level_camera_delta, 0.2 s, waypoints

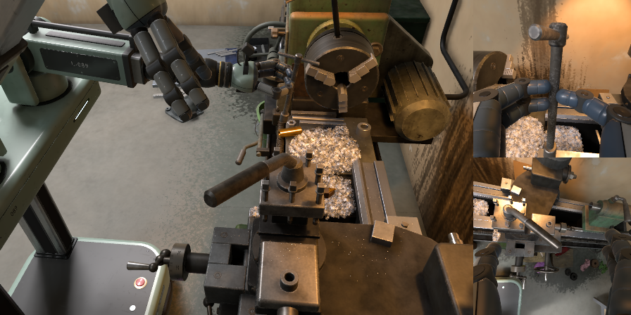R -58 265 430, 52 82 -25, -1 -28 -96, 126, tips 0 -75 146, 12 74 147, -12 74 147. L 118 504 819, 99 13 -2, -3 6 -100, 5, tips 0 13 130, 12 -9 130, -12 -9 130. Camera 1024, -2 67 74, 100 3 0

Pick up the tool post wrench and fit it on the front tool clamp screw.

R519478489498500498500i500500500m500500500 L485451461497492494495t500484488i500511493m500512493
